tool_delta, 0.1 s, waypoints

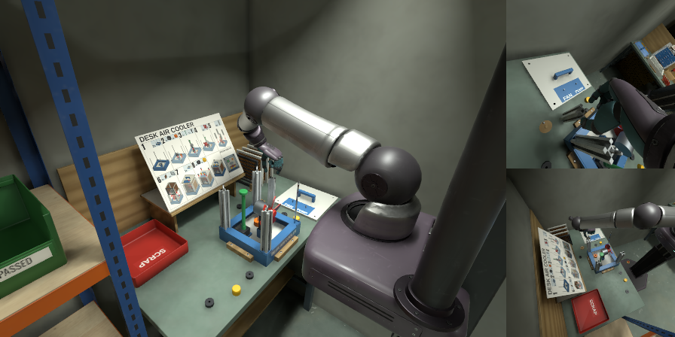R 86 532 1025, -3 100 4, 98 4 -19, 21, tips 15 21 124, 15 72 126, 7 43 74, -10 40 66, -21 39 59. Base. Camera 735, 0 46 89, 100 -1 0

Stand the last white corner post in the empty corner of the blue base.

R499503527500500500505t500496500i500504500m500500500r500500500l500500500 B500500500
